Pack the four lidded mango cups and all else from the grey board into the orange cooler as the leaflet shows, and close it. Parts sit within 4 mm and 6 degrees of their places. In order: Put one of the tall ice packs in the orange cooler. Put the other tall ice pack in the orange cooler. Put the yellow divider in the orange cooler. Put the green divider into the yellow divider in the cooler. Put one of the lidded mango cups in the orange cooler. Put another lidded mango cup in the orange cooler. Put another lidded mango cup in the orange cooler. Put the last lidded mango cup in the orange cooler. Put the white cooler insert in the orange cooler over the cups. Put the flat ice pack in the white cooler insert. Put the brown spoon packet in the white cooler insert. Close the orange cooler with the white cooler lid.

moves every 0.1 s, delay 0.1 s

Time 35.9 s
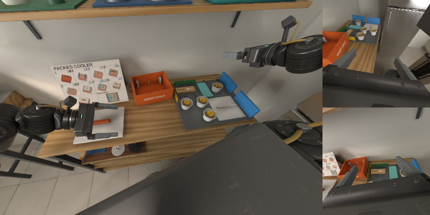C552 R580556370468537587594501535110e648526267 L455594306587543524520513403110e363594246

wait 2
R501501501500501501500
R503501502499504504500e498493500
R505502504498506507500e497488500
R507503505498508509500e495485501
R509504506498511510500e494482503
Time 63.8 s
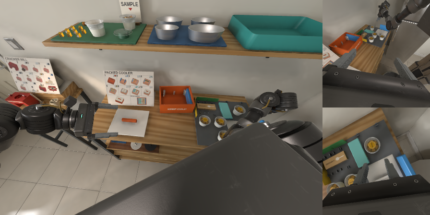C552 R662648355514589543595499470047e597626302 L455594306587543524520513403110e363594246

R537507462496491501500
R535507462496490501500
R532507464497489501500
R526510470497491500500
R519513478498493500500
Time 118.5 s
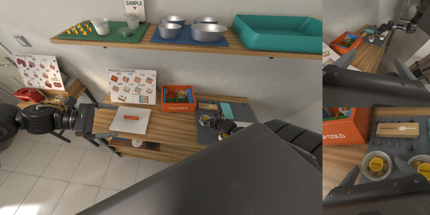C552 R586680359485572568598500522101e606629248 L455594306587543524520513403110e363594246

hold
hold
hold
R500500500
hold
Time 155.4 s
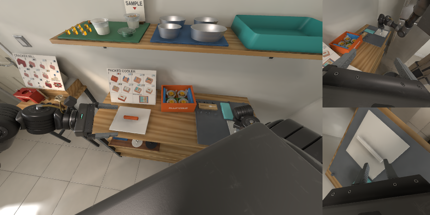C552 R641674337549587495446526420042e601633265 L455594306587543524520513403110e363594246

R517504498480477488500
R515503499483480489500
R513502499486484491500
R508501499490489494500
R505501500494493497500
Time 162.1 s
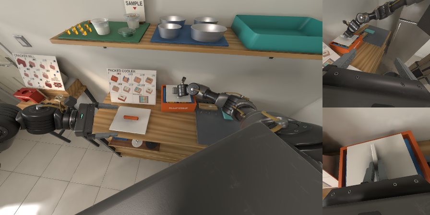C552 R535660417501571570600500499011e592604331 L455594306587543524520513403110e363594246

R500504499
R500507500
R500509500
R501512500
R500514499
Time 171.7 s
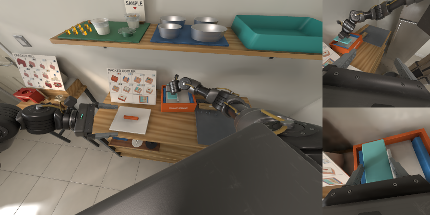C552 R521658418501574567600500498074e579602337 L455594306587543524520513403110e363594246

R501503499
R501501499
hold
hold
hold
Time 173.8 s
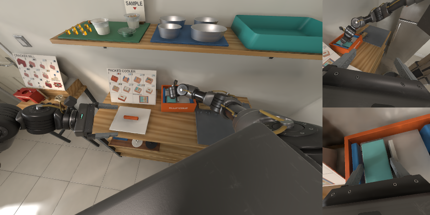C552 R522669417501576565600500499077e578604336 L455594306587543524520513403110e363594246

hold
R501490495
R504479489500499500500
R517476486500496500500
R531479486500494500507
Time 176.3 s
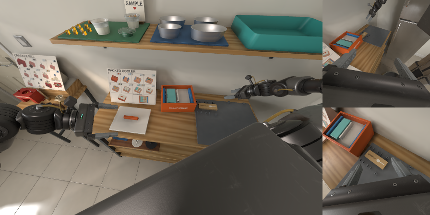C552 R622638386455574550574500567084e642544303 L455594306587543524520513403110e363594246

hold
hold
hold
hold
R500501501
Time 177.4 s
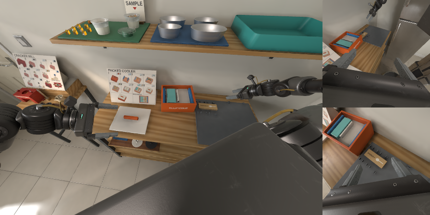C552 R623639386455574549574500567084e642544303 L455594306587543524520513403110e363594246

R500509500e500508500 L500508500e500509500
R500515500e500515500 L500514500e500515500
R500519500e500519500 L500520500e500519500
R500524500e500524501 L500525500e500523499
R500527500e500526501 L500527500e501525498
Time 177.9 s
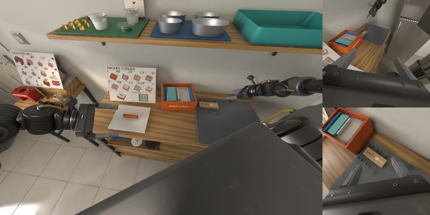C552 R623640386455574549574500567084e642544303 L455595306587543524520513403110e363595246

R500524500e500524501 L500524500e501523498
R500520500e500520500 L500520500e500520499
R500517500e500518500 L500517499e499518501
R500520500e500521500 L499520499e499521500
R500522500e500522500 L499522500e500523500
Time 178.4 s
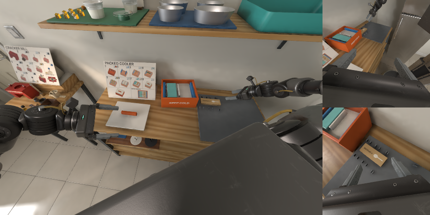C552 R623640386455574549574500567084e642545303 L455596306587543524520513403110e363595246

R500522500e500522500 L500522500e500522500
R500521500e500521500 L500521500e500521500
R500521499e500521500 L500521500e500521500
R500520499e500520500 L500520500e500521500
R500518500e500519500 L500519500e500520501
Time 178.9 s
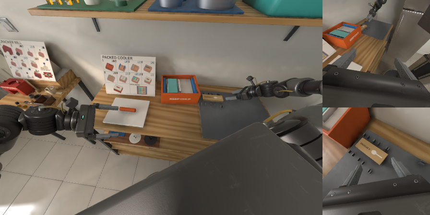C552 R623641386455574549574500567084e642545303 L455596306587543524520513403110e363595246

R500520500e500521500 L500521500e500521500
R500521500e500522500 L500521500e500521500
R500521500e500521500 L500521500e500521500
R500518500e500519500 L500518499e499519501
R500513500e500515499 L500514499e499517502
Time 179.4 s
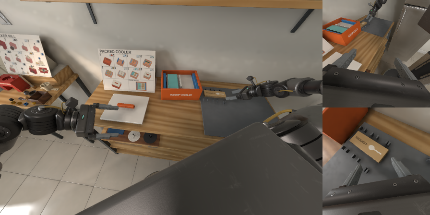C552 R623640386455574549574501567084e642545303 L455595306587543524520513403110e363595246

R500507500 L499507500e499510502
hold
hold
hold
hold
hold
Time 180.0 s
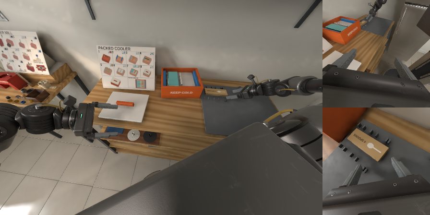C552 R623638386455574549574500567084e642544303 L454594306587543524520513403110e363594247

R498499501500497500500
R496497503500494500500
R493495506500490500500
R492494508500488500500
R492493509501486500500
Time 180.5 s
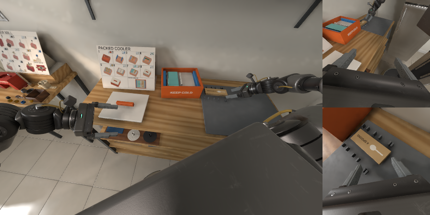C552 R620637388449574543565500576084e641547305 L454594306587543524520513403110e363594247

R492493508501486501500
R495494507500488500500
R495495505500490500500
R493496503500491501500
R493497503499491501500
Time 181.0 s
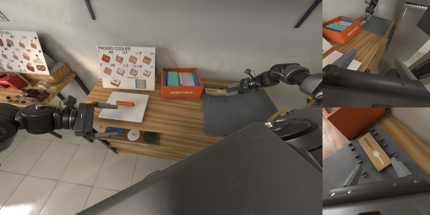C552 R617634392440573533548500588084e637561311 L454594306587543524520513403110e363594246

R493496503499491500500
R491497503499491500500
R493496504500491500500
R494495505501492500500
R496494506500492500500
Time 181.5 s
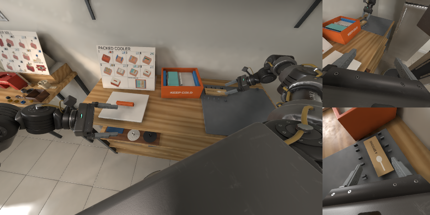C552 R614631394435572523533500594084e624561327 L454594306587543524520513403110e363594246

R496496504500492500500
R497493506501491500500
R496495505500490500500
R495497504500490499500e487496511
R493503503500492499500e492500506
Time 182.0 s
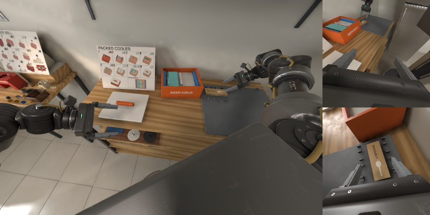C552 R611629397432572512517500599084e615558336 L454594306587543524520513403110e363594246

R493507502500495500500e496503503
R494508501e499504500
R496507500e502502498
R498505500e505500497
R499502501e504499498
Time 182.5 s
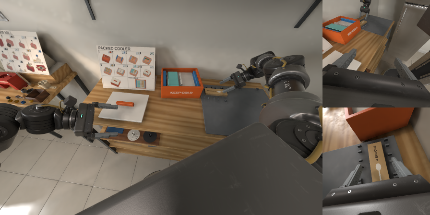C552 R608632398431572509512500599084e614559336 L454594306587543524520513403110e363594246

R499500500
hold
hold
R496508500e501504499
R491517501e502508497
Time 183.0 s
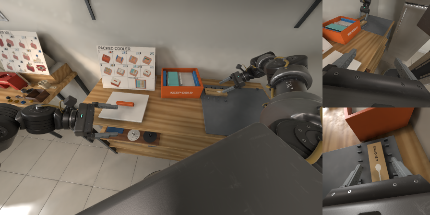C552 R607633398431572509512500599084e615559336 L454594306587543524520513403110e363594246

R488521502e500511498
R488520502e497512500
R489516501e497510500
R493512500e499507500
R496507500e499505500
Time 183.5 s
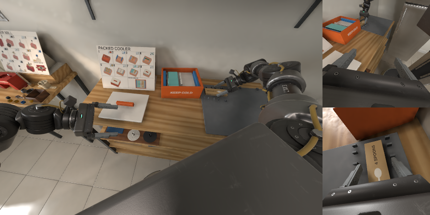C552 R602643398431572509512500599084e614565336 L454594306587543524520513403110e363594246

R498505500e499503500
R499503501499500500500e499501501 L501500500
Re498501500
R500502500
hold
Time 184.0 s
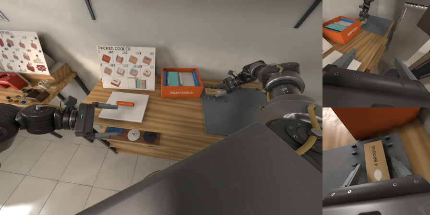C552 R601643399431572509512499599084e614565336 L455594306587543524520513403110e363594247

R500502500499500500496
hold
R501502500499500500496
R501501499499501500496
hold
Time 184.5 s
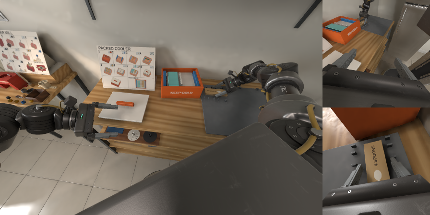C552 R601644399431572509512500599076e614565336 L455594306587543524520513403110e363594246

R501501499499500500496
hold
R500501500500500499496
hold
R500500499499500500496
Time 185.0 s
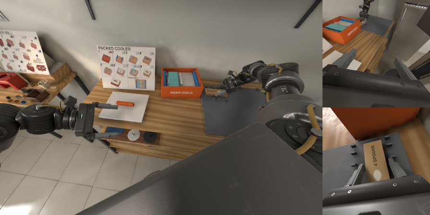C552 R601644399431572509512499599069e614565336 L455594306587543524520513403110e363594247

hold
R500500500500500500496
R500500500
R500500500500500500496
hold
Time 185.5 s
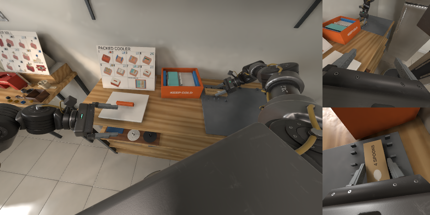C552 R601644399431572508512500599057e614565336 L455594306587543524520513403110e363594246

R499500500500500500496
hold
R500500500500500500496
R500498500500500500505
R500491500
R500482500
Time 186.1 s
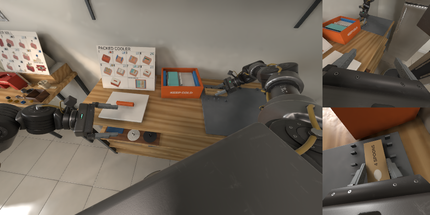C552 R601643399431572508512500599056e614564336 L455594306587543524520513403110e363594246

R500473499
R500467499
R498460500500502500500
R495455502500504500500
R488452504499508500500
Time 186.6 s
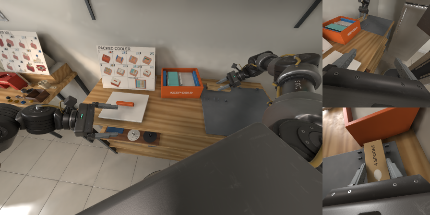C552 R601627399432572510515500599056e621551331 L455594306587543524520513403110e363594246

R482453506499512501500
R478461508500516500500
R476471509500518500500
R475480510500519500500
R475486510501519501500
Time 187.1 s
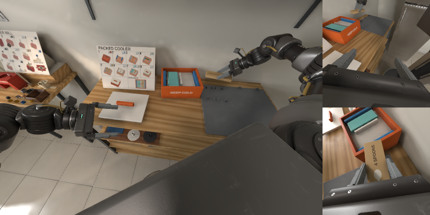C552 R590607403437573527540501592056e632547319 L455594306587543524520513403110e363594247

R474489510501520501500
R475491509500520501500
R475493509500519500500
R476496509500519500500
R476499508500519500500
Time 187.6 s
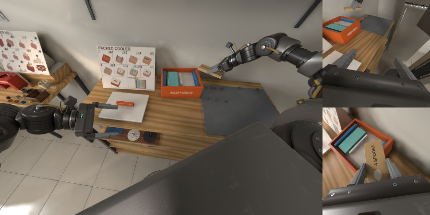C552 R577602408450572548570500572056e634548317 L455594306587543524520513403110e363594247

R476501508500519500500
R475503508500519500500
R477505508500519500500
R477506508500519500500
R477507508500519499500
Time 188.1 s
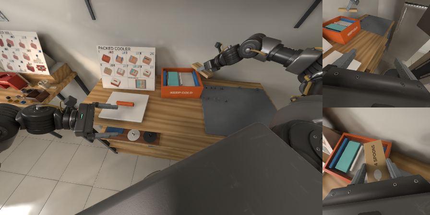C552 R564604412470572562590501543056e626547326 L455594306587543524520513403110e363594246

R476510507500519499500
R477511506500519500500
R479510506500517500500
R482510505500515499500
R486513504500513499500e468498522
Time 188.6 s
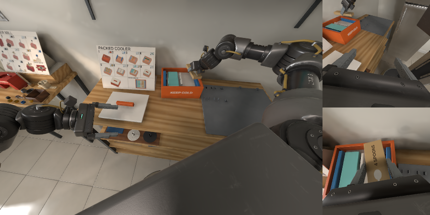C552 R553609416492572568599500511056e610547340 L455594306587543524520513403110e363594246

R489515503500510500500
R493513502500506500500
R497512500
R500508499
R500504499
